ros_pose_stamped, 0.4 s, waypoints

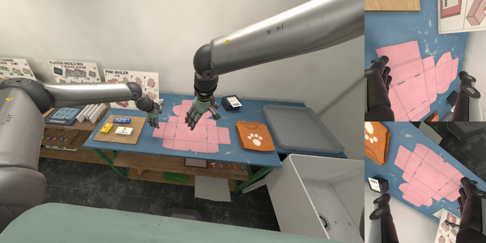R 545 -46 1112, 23 -8 -97, -59 78 -21, 126, tips 0 -84 140, 23 79 144, 0 79 144, -23 79 144. L 669 218 963, 50 -6 -86, 84 -21 50, 126, tips 0 81 141, 23 -80 143, 0 -80 143, -23 -80 143. Base. Head 6 49. Camera 133 10 1538, 65 7 -76, 10 -99 0
right_pose: {position: {x: 0.5450, y: -0.0461, z: 1.1121}, orientation: {x: -0.322, y: 0.938, z: -0.078, w: 0.097}}
right_gripper: {position: 0.1261}
right_thumb: {thumb_x: 0.0000, thumb_y: -0.0838, thumb_z: 0.1402}
right_index: {index_x: 0.0230, index_y: 0.0787, index_z: 0.1440}
right_middle: {middle_x: 0.0000, middle_y: 0.0787, middle_z: 0.1440}
right_ring: {ring_x: -0.0230, ring_y: 0.0787, ring_z: 0.1440}
left_pose: {position: {x: 0.6695, y: 0.2183, z: 0.9628}, orientation: {x: 0.756, y: 0.599, z: 0.184, w: 0.187}}
left_gripper: {position: 0.1261}
left_thumb: {thumb_x: 0.0000, thumb_y: 0.0811, thumb_z: 0.1413}
left_index: {index_x: 0.0230, index_y: -0.0804, index_z: 0.1426}
left_middle: {middle_x: 0.0000, middle_y: -0.0804, middle_z: 0.1426}
left_ring: {ring_x: -0.0230, ring_y: -0.0805, ring_z: 0.1426}
base: {forward: 0.0000, left: 0.0000, turn_left: 0.000}
head: {pan: 0.104, tilt: 0.854}

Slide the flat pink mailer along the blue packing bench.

right_pose: {position: {x: 0.6232, y: -0.1016, z: 1.0488}, orientation: {x: -0.484, y: 0.854, z: -0.117, w: 0.153}}
right_gripper: {position: 0.1161}
right_thumb: {thumb_x: 0.0000, thumb_y: -0.0696, thumb_z: 0.1446}
right_index: {index_x: 0.0230, index_y: 0.0620, index_z: 0.1463}
right_middle: {middle_x: 0.0000, middle_y: 0.0620, middle_z: 0.1463}
right_ring: {ring_x: -0.0230, ring_y: 0.0620, ring_z: 0.1463}
left_pose: {position: {x: 0.7048, y: 0.2155, z: 0.9494}, orientation: {x: 0.759, y: 0.590, z: 0.184, w: 0.205}}
left_gripper: {position: 0.1181}
left_thumb: {thumb_x: 0.0000, thumb_y: 0.0709, thumb_z: 0.1450}
left_index: {index_x: 0.0230, index_y: -0.0639, index_z: 0.1469}
left_middle: {middle_x: 0.0000, middle_y: -0.0640, middle_z: 0.1469}
left_ring: {ring_x: -0.0230, ring_y: -0.0640, ring_z: 0.1469}
head: {pan: 0.107, tilt: 0.854}
